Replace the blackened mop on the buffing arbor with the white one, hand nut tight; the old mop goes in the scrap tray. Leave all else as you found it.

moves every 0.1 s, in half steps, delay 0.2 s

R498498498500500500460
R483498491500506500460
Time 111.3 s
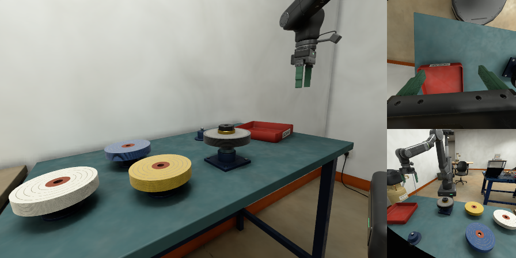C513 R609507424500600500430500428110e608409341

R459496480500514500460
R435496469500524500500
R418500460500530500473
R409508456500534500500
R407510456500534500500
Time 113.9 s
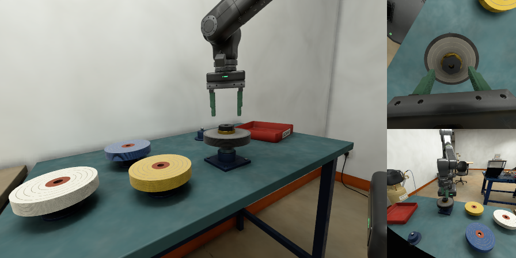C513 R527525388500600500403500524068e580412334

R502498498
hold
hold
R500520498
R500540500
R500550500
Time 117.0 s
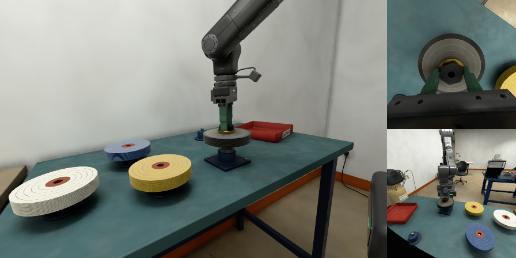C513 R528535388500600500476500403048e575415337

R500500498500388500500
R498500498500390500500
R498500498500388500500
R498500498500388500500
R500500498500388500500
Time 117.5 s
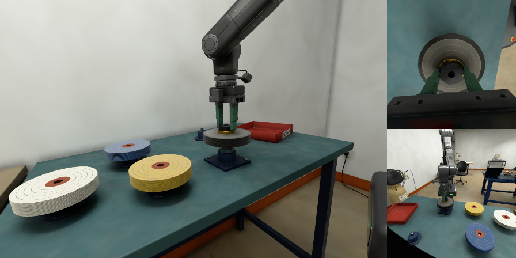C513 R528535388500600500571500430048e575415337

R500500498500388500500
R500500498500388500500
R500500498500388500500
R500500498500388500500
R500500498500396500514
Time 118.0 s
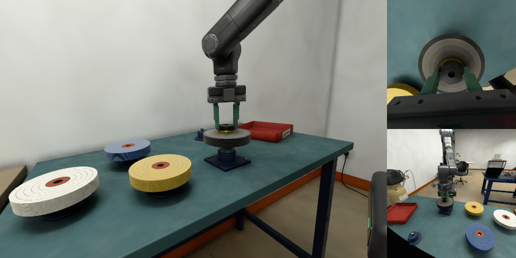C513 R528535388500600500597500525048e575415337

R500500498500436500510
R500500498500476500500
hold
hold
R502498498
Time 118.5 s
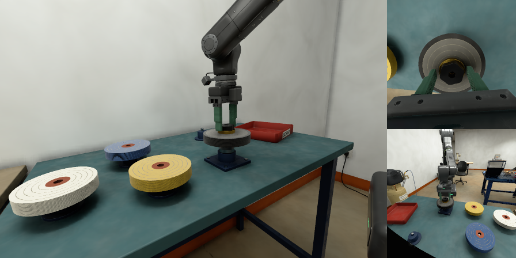C513 R527535388500600500573500569058e575415337

hold
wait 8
R502500500500546500500
R502500500500590500500
R502498498500608500500
R502498498500608500500
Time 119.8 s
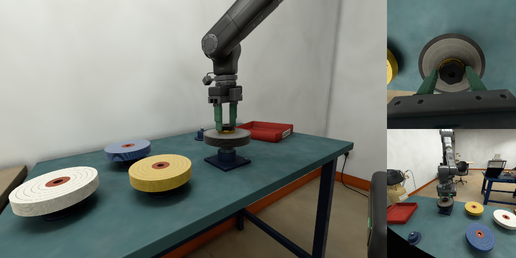C513 R527535388500600500587500550058e575415337

R502498498500608500500
R502500498500608500500
R502500498500608500500
R502498500500610500500
R502498500500610500500
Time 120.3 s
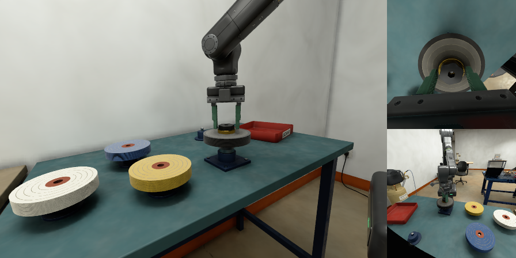C513 R528535388500600500588500453058e575415337

R500498498500608500500
R500500498500608500500
R502500498500608500500
R502498498500608500500
R502498498500608500500
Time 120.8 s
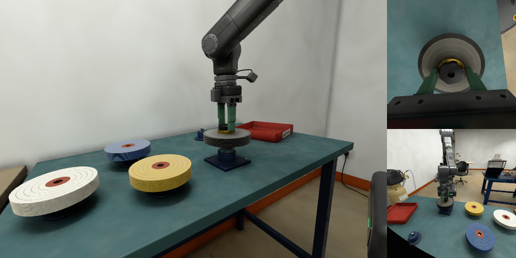C513 R528535388500600500507500400058e575415337

R500498500500608500500
R502500500500608500500
R502500498500610500500
R502498498500610500500
R500498498500608500500
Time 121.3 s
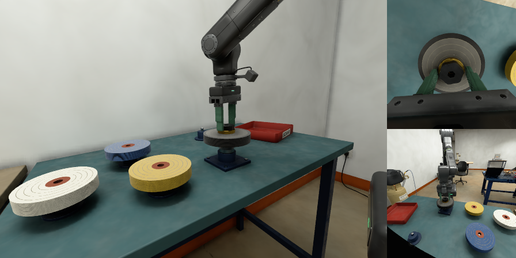C513 R528535388500600500419500441058e575415337

R500498498500608500500
R502500498500608500500
R502498500500608502500
R502498500500608502500
R502498498500608500500
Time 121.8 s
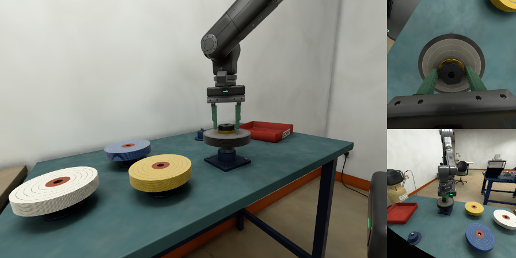C513 R528535388500600500407501538058e575415337

R500500498500608500500
R500500498500602500500
R502498498500564500500
hold
R502498500502504500500
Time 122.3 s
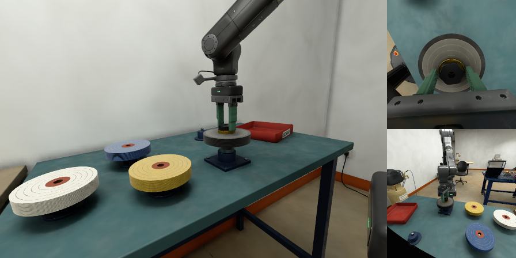C513 R528535388500600499478501597058e575415337

R500500500500500500460
R500500498500500500460
R502500498500500500460
R502498498
R502498498500500500460
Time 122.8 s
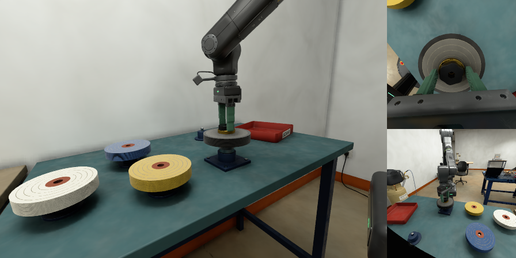C513 R527535388500600500482500598057e575415337

R502498498500500500490
R502498498500492500490
R502498498500454500490
R502498498500414500500
R502498498500396500500
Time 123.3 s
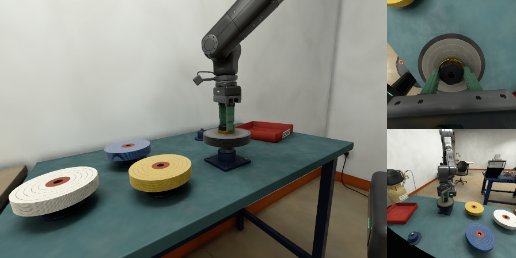C513 R527535388500600500468500595048e575415337

R502498498500392500500
R502498498500392500500
R502498498500392500500
R502498498500390500500
R502498498500390500500
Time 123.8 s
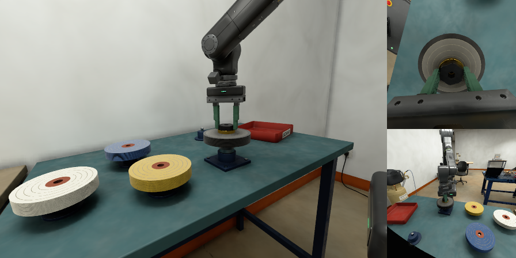C513 R528535388500600500403500525048e575415337

R502498498500392500500
R502498498500392500500
R502498498500392500500
R502498498500392500500
R502498498500390500500
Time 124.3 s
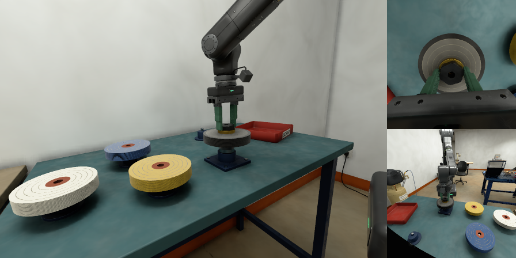C513 R528535388500600500428500431048e575415337

R502498498500390500500
R502498498500392500500
R502498498500392500500
R500498498500392500500
R500498498500392500500
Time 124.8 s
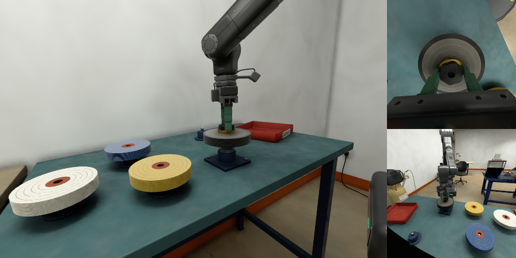C513 R528535388500600500521500402048e575415337

R500498498500390500500
R502498498500390500500
R502498498500392500500
R502498498500392500500
R502498498500392500500
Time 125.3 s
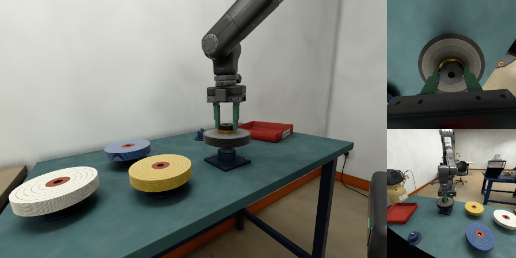C513 R528535388500600500594500466048e575415337

R502498498500392500500
R502498498500390500500
R502498498500398500514
R502498498500436500510
hold
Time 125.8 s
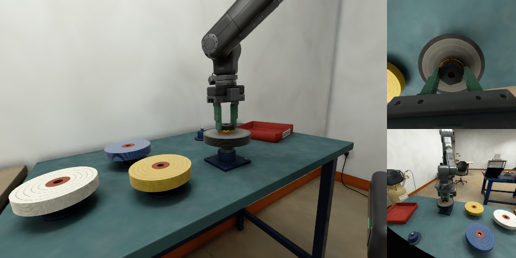C513 R528535388500600500580500560048e575415337

hold
R502498498500500500500
hold
hold
hold
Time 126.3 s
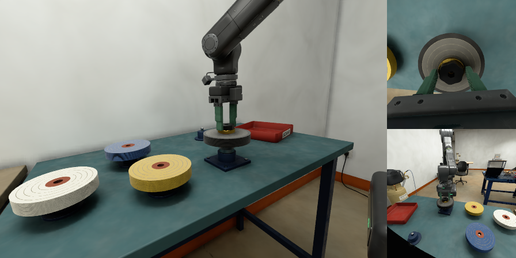C513 R528535388500600500573500568058e575415337

R500498500500546500500
R500498500500592500500
R502500498500608500500
R502500498500610500500
R502498498500610500500
R500498498500610500500
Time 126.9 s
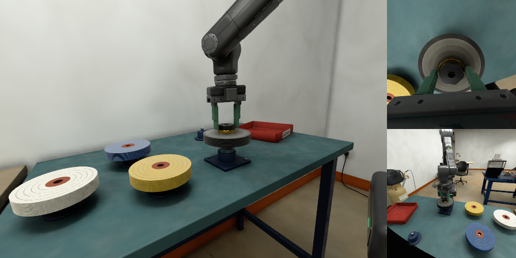C513 R528535388500600500600500501058e575415337

R502498498500610500500
R502500500500610500500
R502500500500610500500
R500498498500610500500
R500498498500610500500
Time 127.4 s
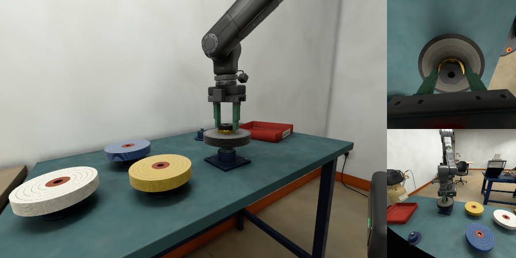C513 R528535388500600500552500415058e575415337

R502498498500610500500
R502500498500610500500
R502498498500610500500
R502498498500610500500
R502498500500610500500
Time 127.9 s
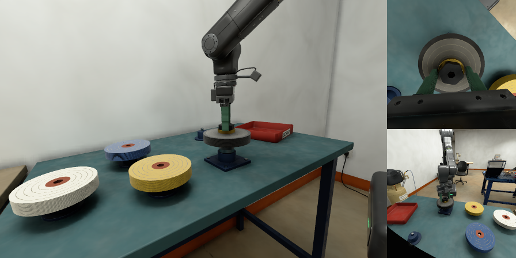C513 R528535388500600500454500411058e575415337

R502500500500610500500
R500500498500610500500
R500498498500608500500
R502498498500608500500
R502498500500610500500
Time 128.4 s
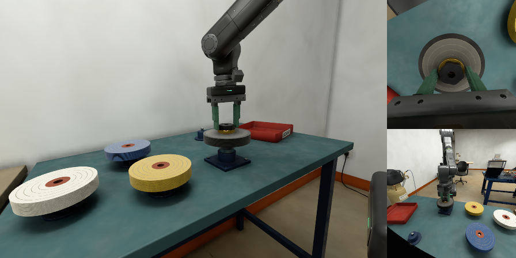C513 R528535388500600500400500493058e575415337

R502500498500610500500
R500500498500610502500
R500498498500610502500
R502498500500610500500
R502498500500610498500
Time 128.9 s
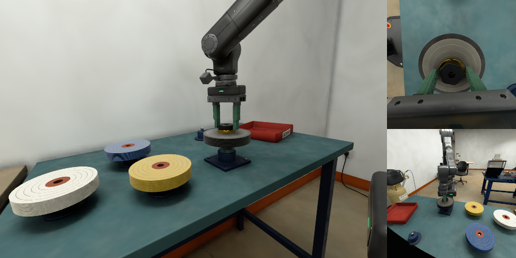C513 R527535388499600499442500582058e575415337

R502500498500610500500
R500500498502602500500
R502498498502564500500
R502498498500524500500
hold
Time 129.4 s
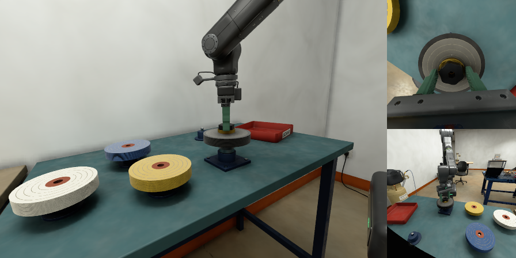C513 R528535388500600500527500596058e575415337

R500498500500500500460
R500498500500498500460
R502500498500498500460
R502500498500500500460
R502500498500500500490
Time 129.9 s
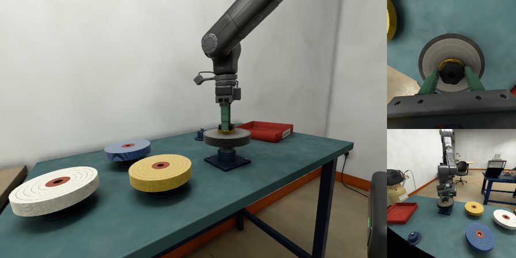C513 R527535388500600500529500596048e575415337

R502500498500500500490
R502500498500492500490
R502500498500454500500
R502500498500414500500
R502500498500394500500
R502500498500390500500
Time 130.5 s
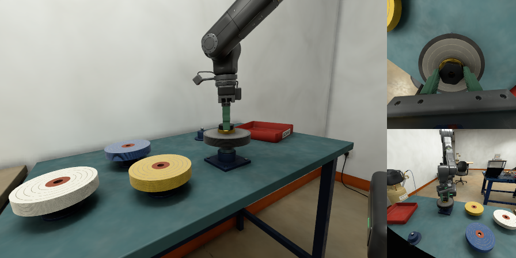C513 R527535388500600500496500600048e575415337

R502500498500390500500
R502500498500390500500
R502500498500390500500
R502500498500390500500
R502500498500390500500
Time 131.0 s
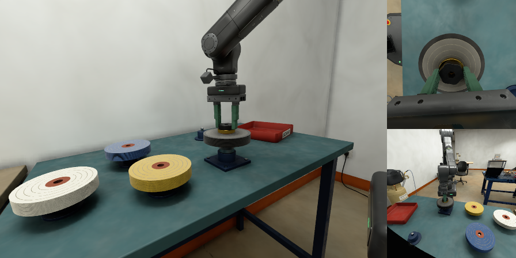C513 R528535388500600500413500548048e575415337

R502500498500390500500
R502500498500390500500
R502500500500390500500
R502500500500390500500
R502500500500390500500
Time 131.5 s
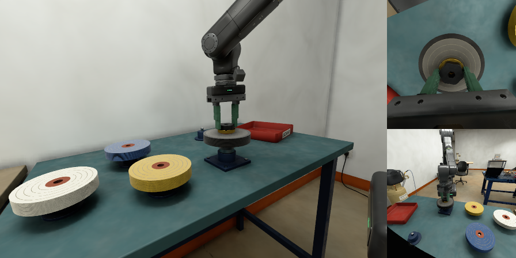C513 R528535388500600500413500450048e575415337

R502500498500390500500
R500500498500390500500
R500500498500390500500
R500500498500390500500
R500500498500390500500
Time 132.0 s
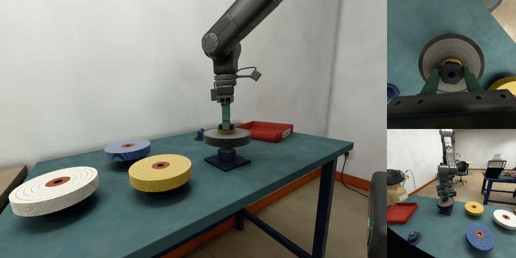C513 R528535388500600500498500400048e575415337

R500500498500390500500
R500500498500390500500
R500500498500390500500
R500500498500390500500
R500500498500390500500
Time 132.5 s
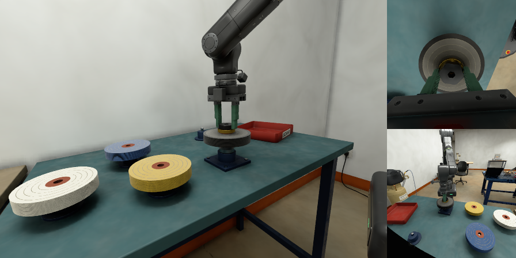C513 R528534388500600500584500446048e575415337

R502500498500390500500
R502500498500390500500
R502500498500390500500
R502500498500396500514
R502500498500434500510
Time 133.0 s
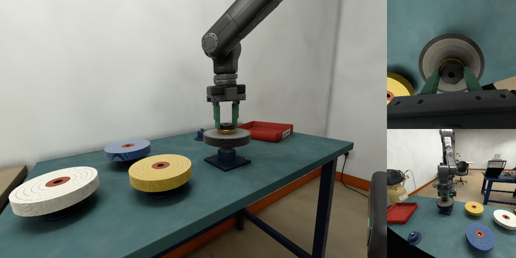C513 R528534388500600500590500544048e575415337

hold
hold
hold
hold
hold
hold
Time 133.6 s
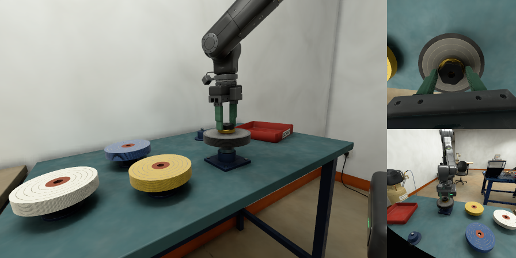C513 R528535388500600500573500568058e575415337

R500498498500546500500
R500498498500592500500
R502498498500608500500
R502500500502610500500
R502500500502610500500
R502498498500610500500
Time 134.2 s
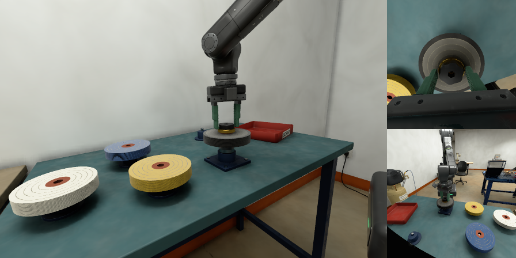C513 R528535388500600500600500501058e575415337

R502498498500610500500
R500498498500610500500
R500500498500610500500
R502500500500610500500
R502498500500610500500
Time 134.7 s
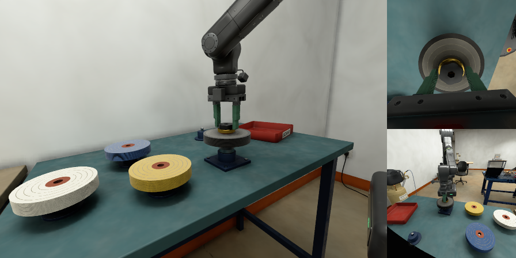C513 R528535388500600500552500415058e575415337

R502498498500612500500
R502498498500612500500
R502500498500610500500
R500500500500610500500
R500498498500610500500
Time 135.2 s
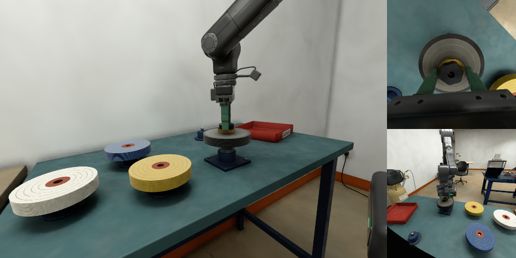C513 R528535388501600500453500412058e575415337

R502498498500610500500
R502498498500610500500
R502500498500610500500
R500500498502610500500
R502500500502610500500
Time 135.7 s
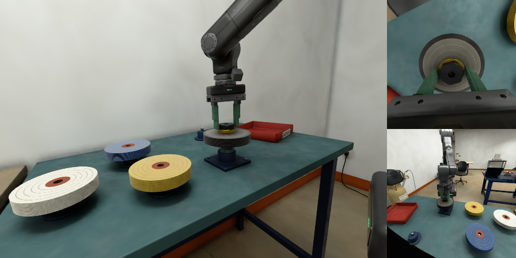C513 R528534388501600499400501495058e575415337

R502498500500610502500
R502498498500610502500
R500498498500610500500
R500498498500610500500
R502498500500612500500
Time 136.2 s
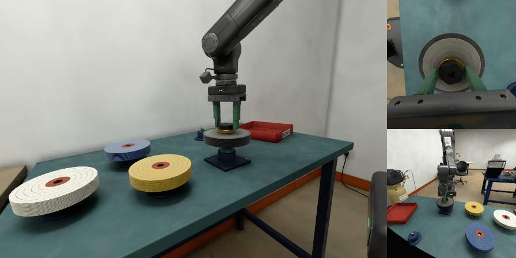C513 R528535388500600500444500583058e575415337

R502498498500612500500
R502500498500602500500
R500500498500564500500
hold
hold
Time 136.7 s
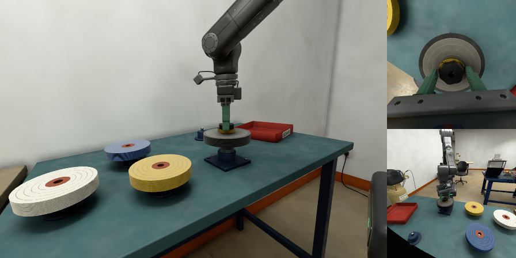C513 R528535388500600500530501595058e575415337

R502498500502500500460
R502498500502500500460
R502498498500500500460
R502498498500500500460
R502498498500500500490
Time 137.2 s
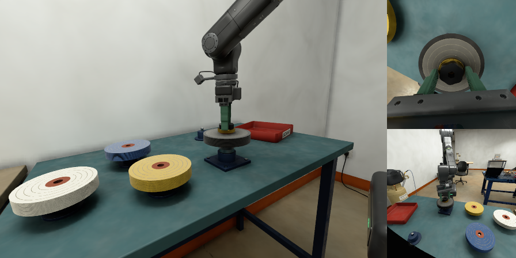C513 R528535388500600500531500595048e575415337

R502498498500500500490
R502498498500492500490
R502498498500454500500
R502498498500412500500
R502498498500394500500
R502498498500390500500
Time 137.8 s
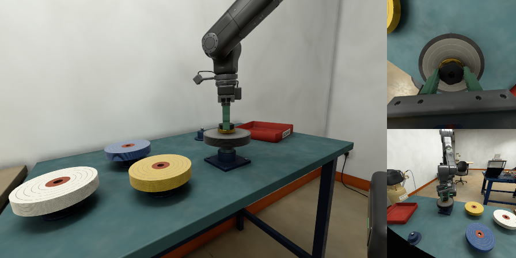C513 R528534388499600500498500600048e575415337

R502498498500390500500
R502498498500390500500
R502498498500390500500
R502498498500388500500
R502498498500388500500
